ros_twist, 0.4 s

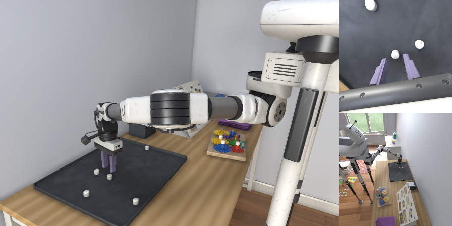R 703 255 58, 0 1 -100, 100 -3 0, 36. Base. Camera 59 761 553, 56 -77 -32, -80 -60 5

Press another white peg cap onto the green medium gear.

twist: {linear: {x: -0.002, y: -0.001, z: -0.069}, angular: {x: 0.00, y: 0.00, z: 0.00}}
gripper: {position: 0.036}
cmd_vel: {linear: {x: 0.000, y: 0.000}, angular: {z: 0.000}}
